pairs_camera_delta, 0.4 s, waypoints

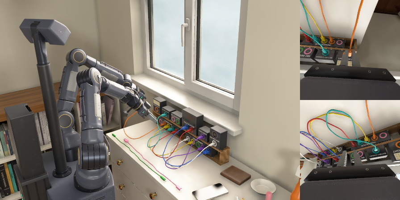R 26 109 1762, 68 61 40, -16 -40 90, 21. L -29 37 1936, 49 64 59, -54 -30 78, 10. Base. Camera 927, -4 -92 -39

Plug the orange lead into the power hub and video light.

R: position x=+8 y=+33 z=-83 rotation rx=+0.9 ry=+15.1 rz=+8.8 | L: position x=+37 y=+22 z=+15 rotation rx=+0.0 ry=+0.0 rz=-0.1 grip=-10 | base forward=+0 left=+0 turn_left=+0.0
